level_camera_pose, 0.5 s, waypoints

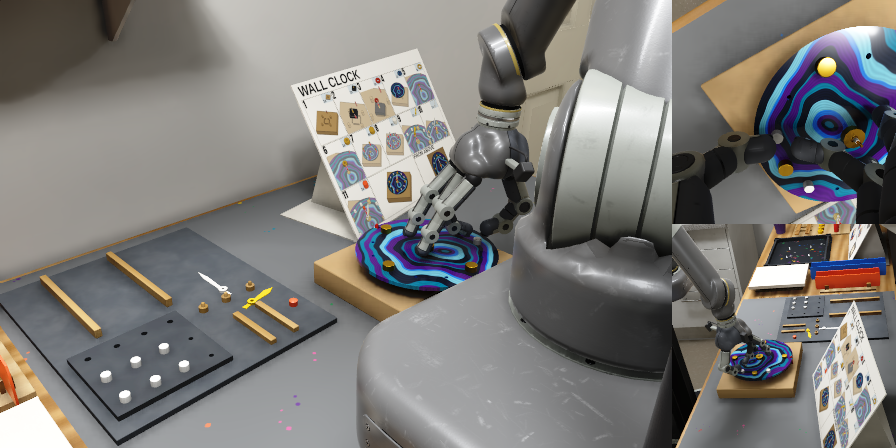R 214 444 861, -9 100 -2, -97 -9 -21, 13, tips 0 -20 158, 30 96 176, 0 17 160, -30 96 176. Base. Camera 529, 0 44 90, 100 1 0
R553611465491600498403491479013t500500500i500500500m500500500r500500500 B500500500

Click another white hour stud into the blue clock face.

R512611439492600498402492483014i500529481r500530480
